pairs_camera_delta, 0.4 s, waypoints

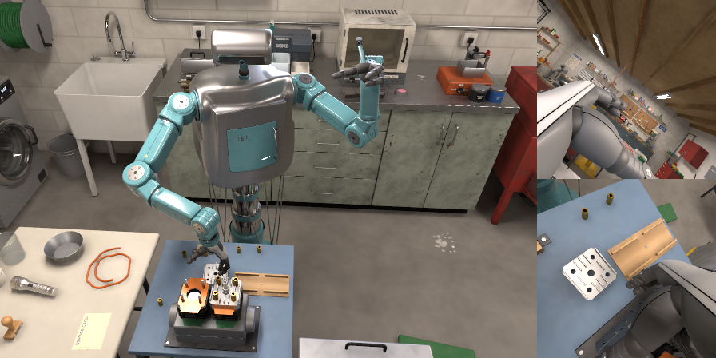R -214 295 1397, -55 71 45, 82 35 45, 96, tips 15 -12 123, 21 105 124, 4 106 125. L 221 -269 1085, -80 33 -50, -59 -27 76, 96, tips 15 12 123, 21 -106 124, 4 -106 125. Base. Camera 2015, 0 -78 -62

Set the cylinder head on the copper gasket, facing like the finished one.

R: position x=+4 y=+1 z=+24 rotation rx=-0.9 ry=+27.6 rz=+9.8 grip=-1 thumb thumb_x=+0 thumb_y=+0 thumb_z=+0 index index_x=+0 index_y=+1 index_z=+1 middle middle_x=+0 middle_y=+0 middle_z=+0 | L: position x=+0 y=+0 z=+0 | base forward=+0 left=+0 turn_left=+0.0
